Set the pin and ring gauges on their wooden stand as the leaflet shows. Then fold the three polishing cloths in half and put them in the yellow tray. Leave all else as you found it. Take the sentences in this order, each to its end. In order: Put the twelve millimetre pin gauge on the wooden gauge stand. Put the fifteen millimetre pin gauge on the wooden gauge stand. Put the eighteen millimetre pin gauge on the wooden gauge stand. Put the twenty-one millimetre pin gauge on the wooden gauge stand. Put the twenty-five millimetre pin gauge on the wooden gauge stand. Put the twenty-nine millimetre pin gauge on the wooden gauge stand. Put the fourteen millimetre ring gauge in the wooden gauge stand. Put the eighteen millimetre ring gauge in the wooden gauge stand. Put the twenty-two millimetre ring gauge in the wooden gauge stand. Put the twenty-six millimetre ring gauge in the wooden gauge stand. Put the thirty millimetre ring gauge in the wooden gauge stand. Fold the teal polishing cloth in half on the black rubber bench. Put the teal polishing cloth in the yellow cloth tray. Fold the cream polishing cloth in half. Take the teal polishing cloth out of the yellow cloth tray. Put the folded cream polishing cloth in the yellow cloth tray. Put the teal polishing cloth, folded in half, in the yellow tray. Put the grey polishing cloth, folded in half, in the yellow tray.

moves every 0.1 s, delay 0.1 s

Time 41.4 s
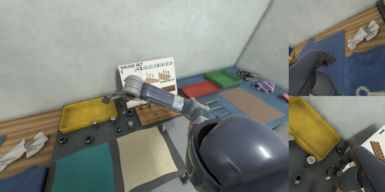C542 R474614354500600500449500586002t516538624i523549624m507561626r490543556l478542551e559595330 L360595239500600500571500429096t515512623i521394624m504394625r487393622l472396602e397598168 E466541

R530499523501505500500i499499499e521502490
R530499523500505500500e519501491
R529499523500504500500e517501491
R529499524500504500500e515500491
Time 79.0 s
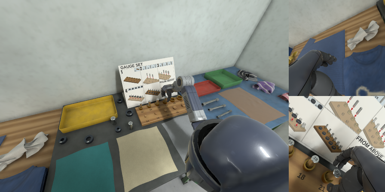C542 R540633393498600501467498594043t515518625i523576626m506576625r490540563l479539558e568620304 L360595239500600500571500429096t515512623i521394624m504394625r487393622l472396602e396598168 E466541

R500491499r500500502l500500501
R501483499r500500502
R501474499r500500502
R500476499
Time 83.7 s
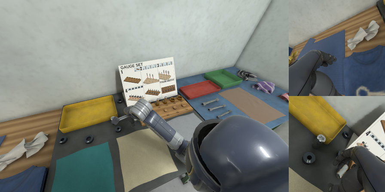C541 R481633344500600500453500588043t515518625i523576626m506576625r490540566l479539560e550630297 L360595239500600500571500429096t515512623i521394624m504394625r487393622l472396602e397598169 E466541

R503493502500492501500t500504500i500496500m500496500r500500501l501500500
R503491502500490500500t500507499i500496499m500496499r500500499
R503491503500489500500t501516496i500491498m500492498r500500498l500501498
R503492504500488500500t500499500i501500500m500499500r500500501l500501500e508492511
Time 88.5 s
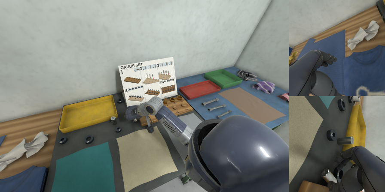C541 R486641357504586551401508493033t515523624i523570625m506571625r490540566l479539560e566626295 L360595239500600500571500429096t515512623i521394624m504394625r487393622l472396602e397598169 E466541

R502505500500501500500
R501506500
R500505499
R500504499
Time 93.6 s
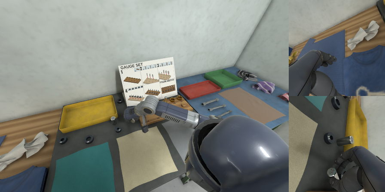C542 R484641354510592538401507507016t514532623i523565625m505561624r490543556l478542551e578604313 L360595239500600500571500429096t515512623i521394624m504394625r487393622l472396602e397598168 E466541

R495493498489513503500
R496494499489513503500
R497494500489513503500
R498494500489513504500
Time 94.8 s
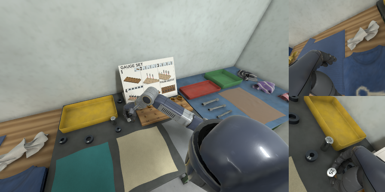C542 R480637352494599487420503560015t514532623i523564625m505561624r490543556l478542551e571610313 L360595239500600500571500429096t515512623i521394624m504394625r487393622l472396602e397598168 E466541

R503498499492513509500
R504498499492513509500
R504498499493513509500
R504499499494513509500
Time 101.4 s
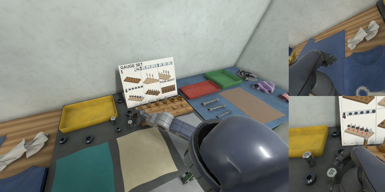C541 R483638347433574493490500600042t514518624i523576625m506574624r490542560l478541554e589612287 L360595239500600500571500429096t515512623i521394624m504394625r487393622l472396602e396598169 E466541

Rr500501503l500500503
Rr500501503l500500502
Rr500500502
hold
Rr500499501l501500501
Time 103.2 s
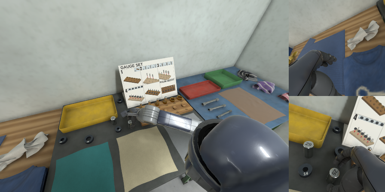C541 R481638346469595495482499598045t515517624i524576625m506577625r490540566l479539559e579607309 L360595239500600500571500429096t515512623i521394624m504394625r487393622l472396602e396598169 E466541

R497499499503498487500
R498499499502498487500
R497499498502498489500
R498499499502498490500
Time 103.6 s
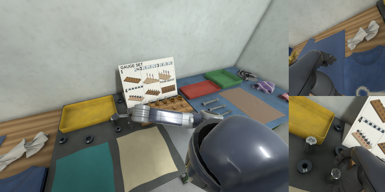C541 R480638346487599498479499598045t515517624i524576625m506577625r490540566l479539559e572603320 L360595239500600500571500429096t515512623i521394624m504394625r487393622l472396602e397598168 E466541

R499499499502498491500
R499499499501499493500
hold
R501500500500500499500
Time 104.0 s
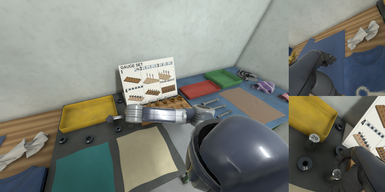C541 R480637346499600500477500597045t515517624i524576625m506577625r490540566l479539559e565599326 L360595239500600500571500429096t515512623i521394624m504394625r487393622l472396602e397598168 E466541

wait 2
R501500499
hold
R501501499
hold
R502501499
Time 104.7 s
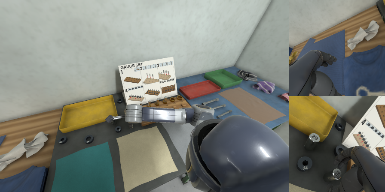C541 R480638346500600500477500597045t515517624i524576625m506577625r490540566l479539559e564599326 L360595239500600500571500429096t515512623i521394624m504394625r487393622l472396602e397598168 E466541

hold
R502500499501499500500
hold
R501500500500500500500
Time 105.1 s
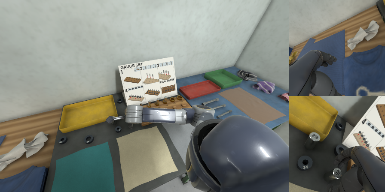C541 R480638346500600500476500597045t515517624i524576625m506577625r490540566l479539559e565600325 L360595239500600500571500429096t515512623i521394624m504394625r487393622l472396602e397598168 E466541

hold
Rt500505500i500495500m500495500
hold
Rt500505500m500495500
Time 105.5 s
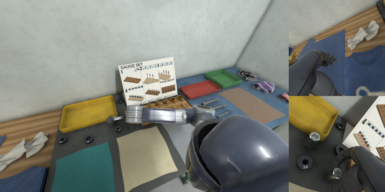C541 R480638346500600500476500597043t515517624i524575625m506575625r490540566l479539559e565600325 L360595239500600500571500429096t515512623i521394624m504394625r487393622l472396602e397598168 E466541

Rt500504500i500496500m500495500
Rt500503500i500496500m500495500
Rt500503500i500496500m500495500
Rt500504500i500496500m500495500
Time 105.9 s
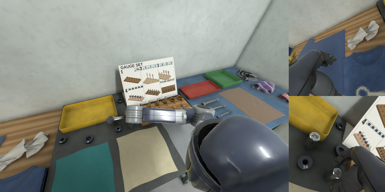C541 R480638346500600500476500597031t515523624i524569625m506568625r490540566l479539559e565600326 L360595239500600500571500429096t515512623i521394624m504394625r487393622l472396602e397598168 E466541

Rt500504500i500496500m500495500
Rt500504500i500496500m500498500
Rt500504500i500495500m500501500
Rt500504500i500495500
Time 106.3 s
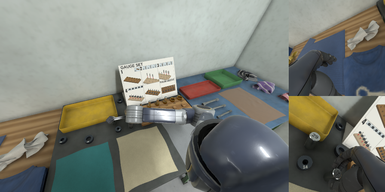C541 R480638346500600500476500597022t515527624i524564625m506564625r490540566l479539559e565600325 L360595239500600500571500429096t515512623i521394624m504394625r487393622l472396602e397598168 E466541

Rt500501500i499500500m500498500
Rt501510497i498495498m500493498r500500499l500500499
Rt502519494i498490497m499489496r500500497l500500497
Rt502521492i498489496m499489495
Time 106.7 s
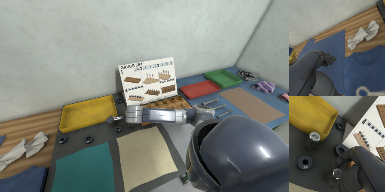C541 R480638346500600500476500597019t515529624i524563625m506564626r490540566l479539559e565600326 L360595239500600500571500429096t515512623i521394624m504394625r487393622l472396602e397598168 E466541

Rt502520493r500500497l501500497
Rt502520493i498489496m500489496r500500497
Rl501501498
Rr500500497l500500498
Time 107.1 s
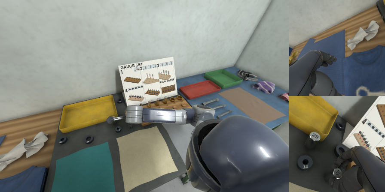C542 R480639346500600500476500597017t515531624i523562625m506563625r490540562l479539556e565600325 L360595239500600500571500429096t515512623i521394624m504394625r487393622l472396602e397598168 E466541

hold
Rr500501497l500500498
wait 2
Rt501520493r499501499l500501499
hold
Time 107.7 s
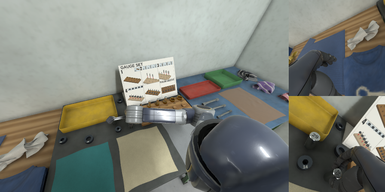C542 R480638346500600500476500597017t515531624i523562625m506563625r490541558l479540553e565600325 L360595239500600500571500429096t515512623i521394624m504394625r487393622l472396602e397598168 E466541

hold
R501498499r500501499l500501499
hold
hold
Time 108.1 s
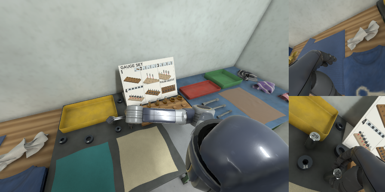C542 R480638346500600500476500597017t515531624i523562625m506563625r490542557l478541551e565600325 L360595239500600500571500429096t515512623i521394624m504394625r487393622l472396602e397598168 E466541

R501499500
R501498500
R501493500
R501486499
R501478499e496488508
R501471499t502521493m499488495r500501499
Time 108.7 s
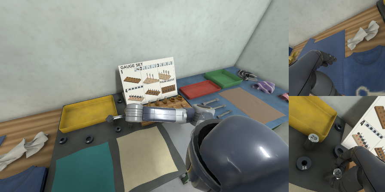C542 R480636346500600500476500597017t515531624i523562625m506563625r490542556l478542551e565599326 L360595239500600500571500429096t515512623i521394624m504394625r487393622l472396602e397598168 E466541

R501467499t502524491i498487496m499487494
R501466500t502527489i498485495m499485493
R502467501t502529489m500485493
R505470502e498484508
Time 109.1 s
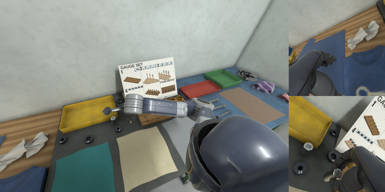C542 R480622346500600500476500597016t515531624i523562625m505562625r490543556l478542551e562593330 L360595239500600500571500429096t515512623i521394624m504394625r487393622l472396602e397598168 E466541

R511478506e507486503
R518486512500499500500
R524493516
R528497519500499500500
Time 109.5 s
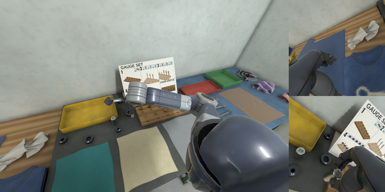C541 R485613349500600500476500597016t514531624i524561625m506563625r490543556l478542551e566588331 L360595239500600500571500429096t515512623i521394624m504394625r487393622l472396602e397598168 E466541

R528499520
R528500519500499500500e526500484
R528499519e524499484
R528498519501499500500e522501483
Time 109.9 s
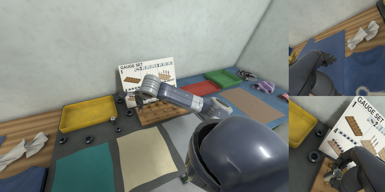C542 R497612357500600500474500597016t514531624i524561625m506563625r490543556l478542551e577589324 L360595239500600500571500429096t515512623i521394624m504394625r487393622l472396602e396598168 E466541

R528499519501499500500e520501483
R528500519500499500500
R528499520500499500500
R528498519
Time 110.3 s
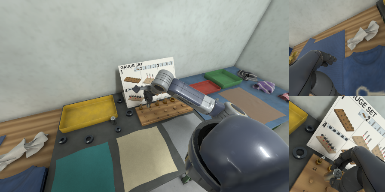C542 R509612366500600500473500596016t514531624i524561625m506563625r490543556l478542551e586590316 L360595239500600500571500429096t515512623i521394624m504394625r487393622l472396602e396598168 E466541

R528498519501499500500e512499487
R528499519t504528489e511498488
R528499519500499500500e509498490
R528499519500499500500e507499492
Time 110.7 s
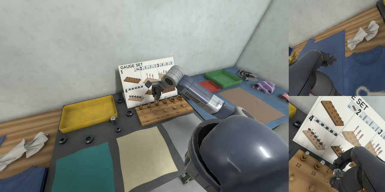C542 R521612375500600500471500596016t514531624i524561625m506563625r490543556l478542551e591590310 L360595239500600500571500429096t515512623i521394624m504394625r487393622l472396602e396598168 E466541

R528499519e507498493
R528498519501499500500
R528498519
R528499519500499500500
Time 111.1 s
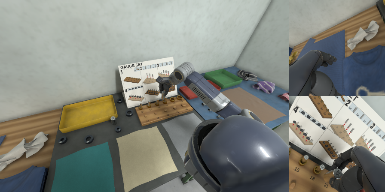C542 R534612383500600500470500595016t515531624i524561625m506563625r490543556l478542551e594589307 L360595239500600500571500429096t515512623i521394624m504394625r487393622l472396602e396598168 E466541

R527499519500498500500
R527499519e503493500
R527499518
R525501517501499500500
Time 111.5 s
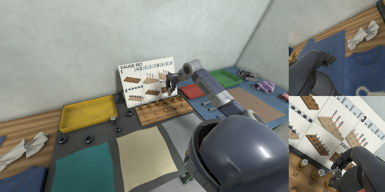C542 R546612392500600500468500595016t515531624i524561625m506563625r490543556l478542551e595588306 L360595239500600500571500429096t515512623i521394624m504394625r487393622l472396602e396598168 E466541

R519509513
R513517508
R506522503
R502524500
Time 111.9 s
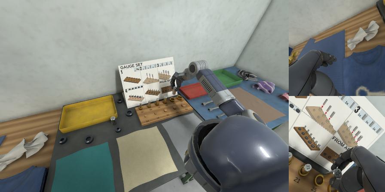C542 R554617398500600500467500594016t515531624i524561625m506563625r490543556l478542551e594589306 L360595239500600500571500429096t515512623i521394624m504394625r487393622l472396602e396598168 E466541

R500521499
R500515498
R501507499e500501499
hold
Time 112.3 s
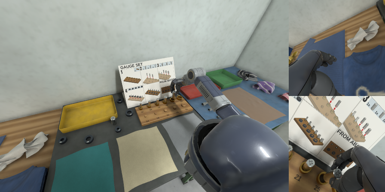C542 R555626398500600501467500594016t515531624i524561625m506563625r490543556l478542551e593594304 L360595239500600500571500429096t515512623i521394624m504394625r487393622l472396602e396598168 E466541

R500498499500500500500
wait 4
R500498498
hold
hold
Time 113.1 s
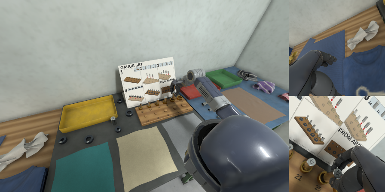C542 R555627398500600500467500594016t515531624i524561625m506563625r490543556l478542551e593594304 L360595239500600500571500429096t515512623i521394624m504394625r487393622l472396602e396598168 E466541

hold
R500500499
R499501499
R499502499
R499503499
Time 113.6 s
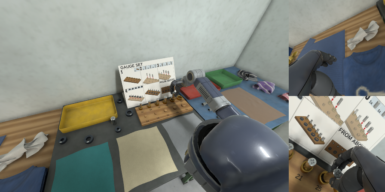C542 R555628398500600500467500594016t515531624i524561625m506563625r490543556l478542551e593594304 L360595239500600500571500429096t515512623i521394624m504394625r487393622l472396602e396598168 E466541

R499502499
R499501499
hold
hold
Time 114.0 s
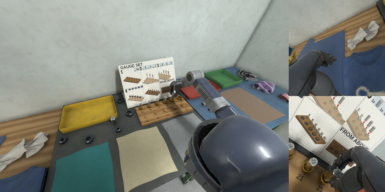C542 R554629398500600500467500594016t515531624i524561625m506563625r490543556l478542551e593595304 L360595239500600500571500429096t515512623i521394624m504394625r487393622l472396602e396598168 E466541

hold
R501499498
R501500498
R501501499
R500502499
R500503499
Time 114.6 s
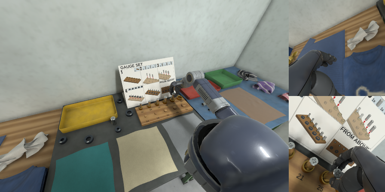C542 R554630398500600500467500594016t515531624i524561625m506563625r490543556l478542551e592596303 L360595239500600500571500429096t515512623i521394624m504394625r487393622l472396602e396598168 E466541

R500504499
R500504499
R501504499
R501502499
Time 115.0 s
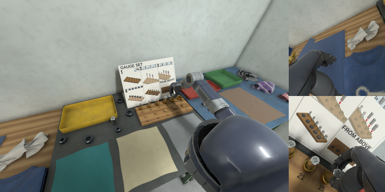C542 R554632398500600500467500594016t515531624i524561625m506563625r490543556l478542551e592597303 L360595239500600500571500429096t515512623i521394624m504394625r487393622l472396602e396598168 E466541

R500501499
R500500499
R500500499
R500501499
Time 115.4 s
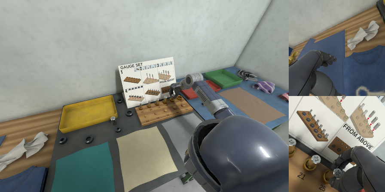C542 R554633398500600500467500594016t515531624i524561625m506563625r490543556l478542551e592597303 L360595239500600500571500429096t515512623i521394624m504394625r487393622l472396602e396598168 E466541

hold
R500502499
hold
R500499499
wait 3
